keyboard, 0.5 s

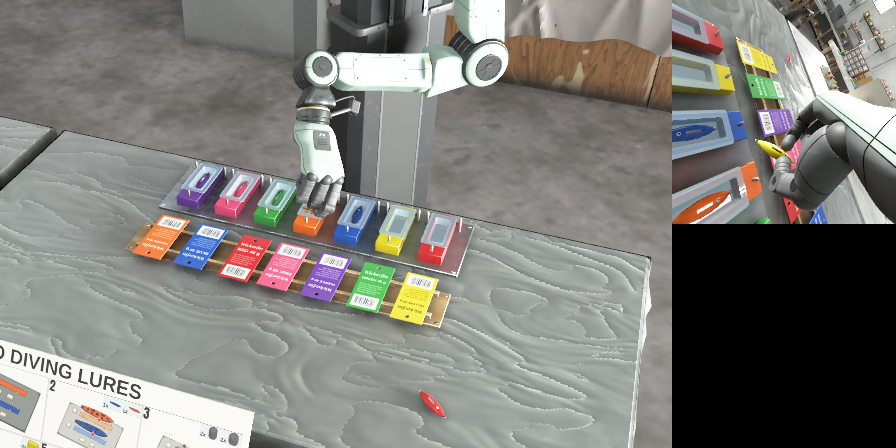R -24 1034 1346, -27 95 -14, 33 -5 -94, 4, tips 22 39 128, 25 69 131, 8 54 77, -14 52 69. Base. Camera 1113, 1 62 78, 100 -2 0

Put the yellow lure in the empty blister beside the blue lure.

> d125 w13 k3 q37 j4 x4
